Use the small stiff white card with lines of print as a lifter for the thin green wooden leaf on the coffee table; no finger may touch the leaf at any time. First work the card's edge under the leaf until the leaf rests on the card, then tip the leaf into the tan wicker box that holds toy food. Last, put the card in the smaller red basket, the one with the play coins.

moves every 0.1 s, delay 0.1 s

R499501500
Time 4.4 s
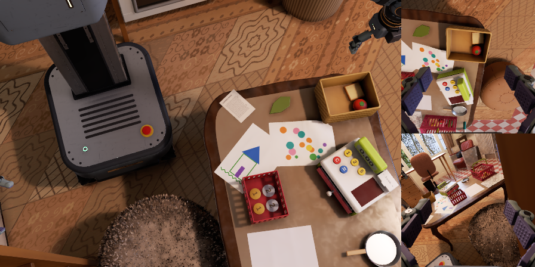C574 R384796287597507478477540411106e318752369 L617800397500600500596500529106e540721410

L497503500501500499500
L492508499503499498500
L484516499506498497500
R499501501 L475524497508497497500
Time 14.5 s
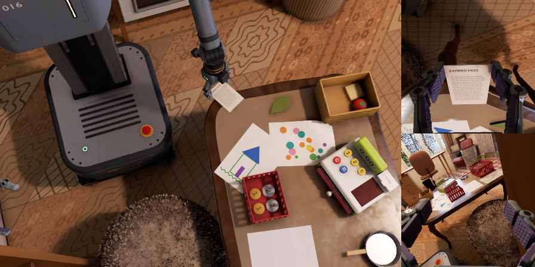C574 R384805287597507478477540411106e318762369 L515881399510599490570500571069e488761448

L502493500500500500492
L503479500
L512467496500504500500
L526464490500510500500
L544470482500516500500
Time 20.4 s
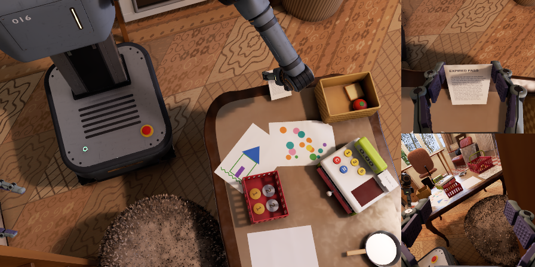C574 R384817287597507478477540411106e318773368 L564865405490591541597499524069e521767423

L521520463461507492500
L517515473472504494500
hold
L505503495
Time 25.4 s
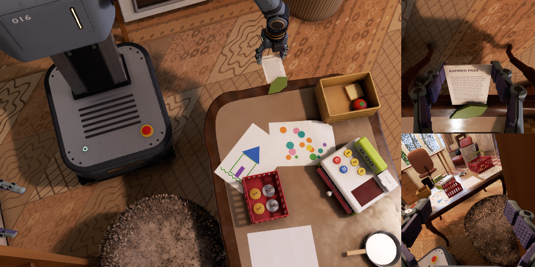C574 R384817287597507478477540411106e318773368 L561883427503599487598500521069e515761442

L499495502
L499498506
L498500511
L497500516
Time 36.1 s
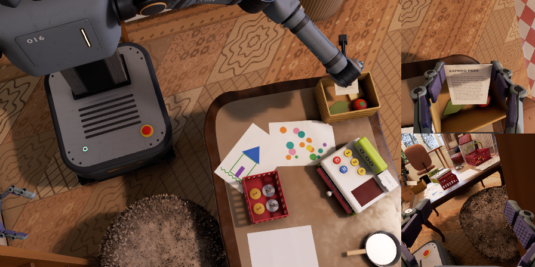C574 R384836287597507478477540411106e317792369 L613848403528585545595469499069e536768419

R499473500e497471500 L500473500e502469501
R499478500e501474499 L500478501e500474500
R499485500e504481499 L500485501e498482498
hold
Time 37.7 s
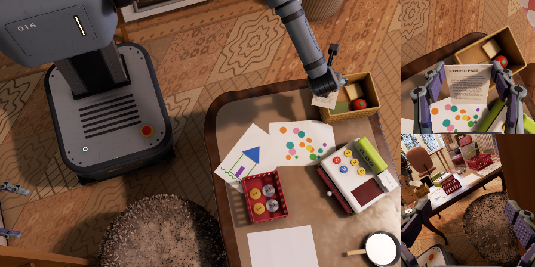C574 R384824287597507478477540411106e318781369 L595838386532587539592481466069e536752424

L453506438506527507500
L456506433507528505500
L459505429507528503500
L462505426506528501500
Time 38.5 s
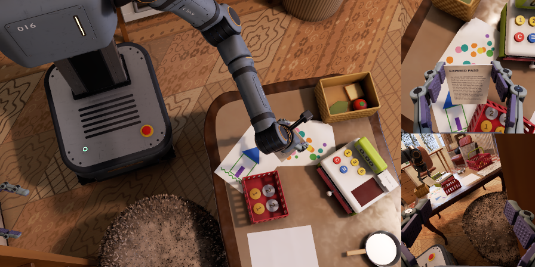C574 R384824287597507478477540411106e318781369 L568842343545585528557497418069e514785404

L471506424503526496500
L471505426503526496500
L474505434502523496500
L477504445502520496500
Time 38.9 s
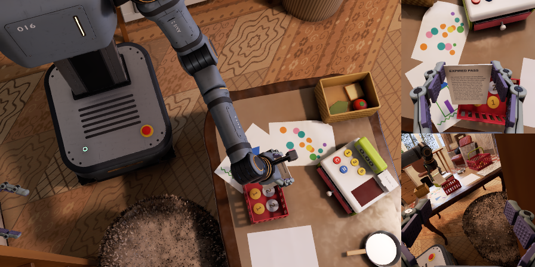C574 R384824287597507478477541411106e318780369 L559843319555582518531500405069e499792386

L485503464
hold
L498501494499503500500
L500501499499501500500
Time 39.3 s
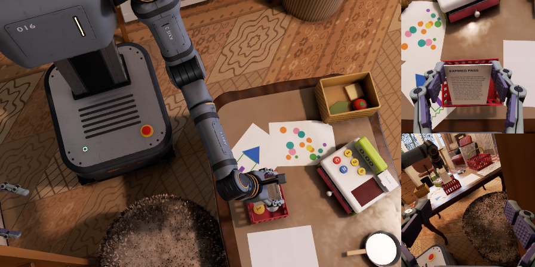C574 R384824287597507478477541411106e318780369 L554844307559580511517500402069e491792377

hold
hold
L501511500500499502500
L502521499499498503500
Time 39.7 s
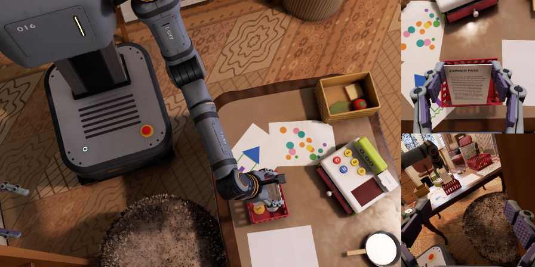C574 R384824287597507478477541411106e318780369 L554844307559580510517500401069e491792377

L502530499499498504500
L501533498499498504500
L499532499
L498530499
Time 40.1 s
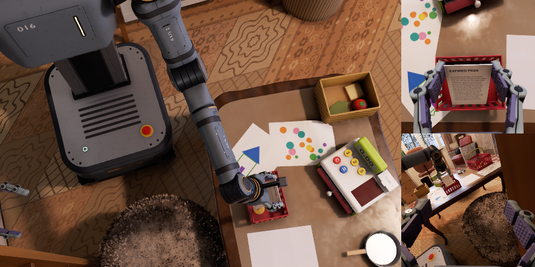C574 R384824287597507478477541411106e318780369 L554853306556582511519500402069e492791374

L497529500
L498527500
L498520500
hold
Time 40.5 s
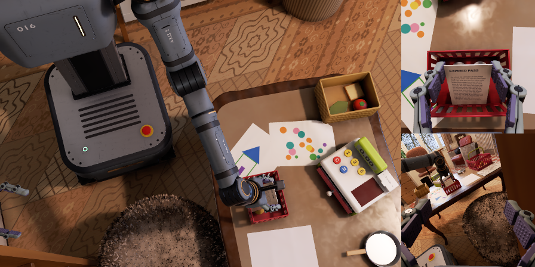C574 R384824287597507478477541411106e318780369 L554862306555583512520501402069e492789370

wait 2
L500501501
hold
L500501501500500500511
hold
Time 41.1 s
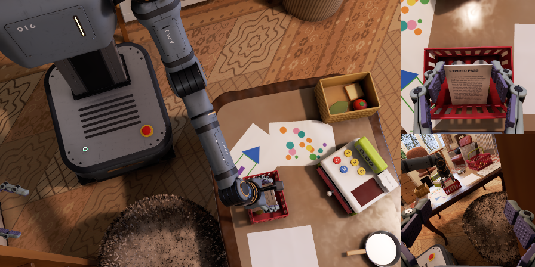C574 R384824287597507478477541411106e318780369 L553864306555583511519500402069e492789369

hold
hold
hold
hold
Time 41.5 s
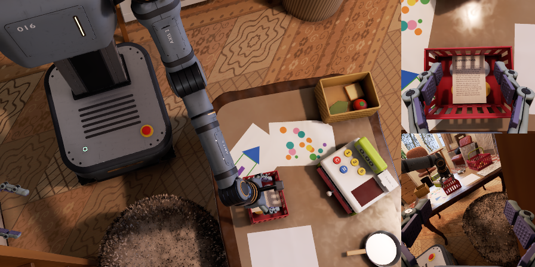C574 R384824287597507478477541411106e318780369 L553864306555583511519500402080e492789369

L500494500
L498483499
L497470499
L495462499
L495459500
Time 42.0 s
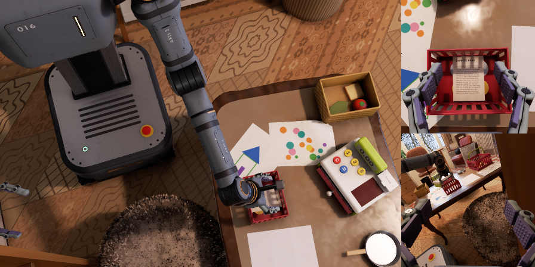C574 R384824287597507478477541411106e318780369 L553859306555583511519500402080e491790371

L495460500
L496468500
L498480500
hold
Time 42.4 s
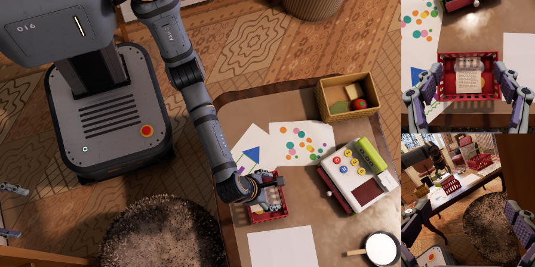C574 R384824287597507478477541411106e318781369 L551846305555583510519500402080e491792375

hold
hold
hold
hold
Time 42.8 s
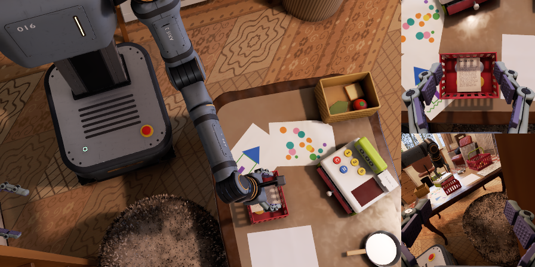C574 R384824287597507478477541411106e318781369 L551844305555583511519500402080e491791375

hold
hold
hold
hold
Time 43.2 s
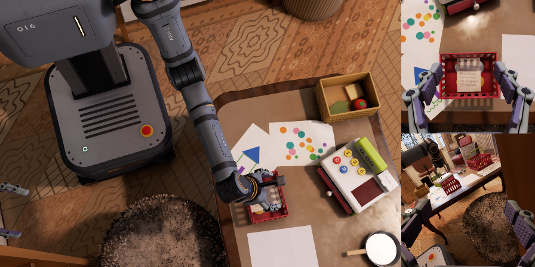C574 R384824287597507478477541411106e318780369 L551844305555583511519500402080e491791375

hold
hold
hold
hold
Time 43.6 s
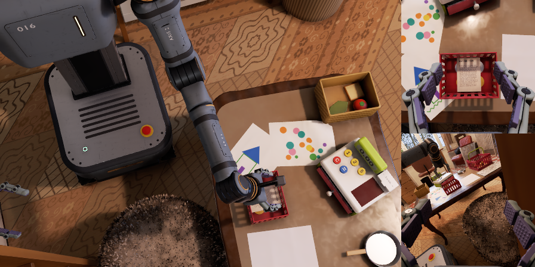C574 R384824287597507478477541411106e318780369 L551844305555583511519500402080e491791375

done
